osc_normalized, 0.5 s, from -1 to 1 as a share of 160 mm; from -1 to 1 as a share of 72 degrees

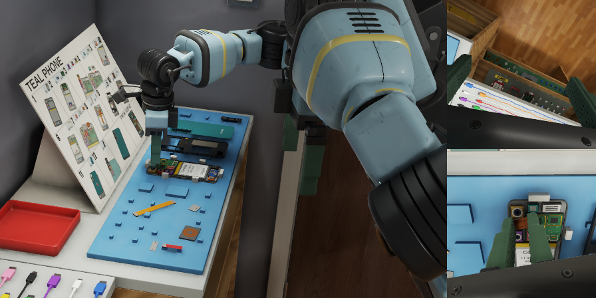R 507 -397 51, 1 1 -100, -4 -100 -1, 15. L 330 157 335, 0 0 -100, 0 100 0, 110. Base. Camera 538 923 744, -12 -88 -45, -99 10 7

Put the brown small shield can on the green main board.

[-0.092, -0.198, -0.075, 0.001, 0.003, -0.145, 0.76, 0.000, 0.000, 0.000, 0.000, 0.000, 0.000, -1.00, 0.000, 0.000, 0.000]
